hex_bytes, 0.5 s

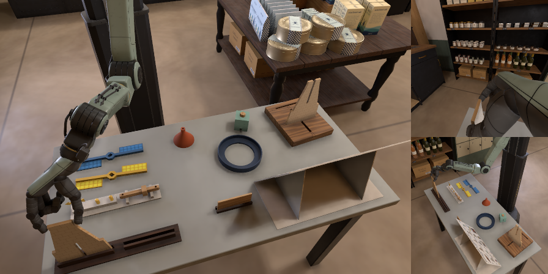R -356 647 309, 16 82 -55, -96 0 -27, 39, tips 19 15 149, 19 95 150, 8 52 89, -13 48 80. Camera 876, 0 74 68, 100 0 0

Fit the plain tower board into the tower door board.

800800800800800800D9F80E8EF7DB8197157DD8008037D38008007CC
